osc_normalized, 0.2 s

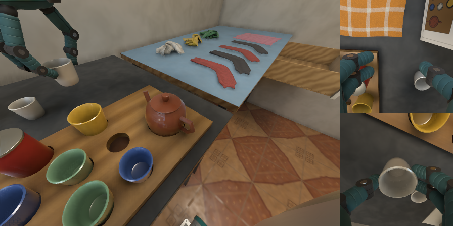R 498 -68 938, 11 6 -99, -46 89 0, 40, tips 0 -29 145, 12 27 146, -12 30 146. L 497 164 964, 0 0 -100, 100 2 0, 61, tips 0 40 146, 12 -38 146, -12 -39 147. Base. Head -46 46. Camera 164 -58 1034, 49 -50 -72, -72 -70 0

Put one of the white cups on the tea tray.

[-0.250, -0.010, -0.005, 0.001, -0.013, 0.122, 0.59, 0.000, 0.000, 0.000, 0.000, 0.000, 0.000, 0.000, 0.000, 0.000, 0.000, 0.000, 0.000, 0.000, 0.000, 0.000, 0.02, 0.000, 0.000, 0.000, 0.000, 0.000, 0.000, 0.000, 0.000, 0.000, 0.000, 0.000, 0.000, 0.000, 0.000]
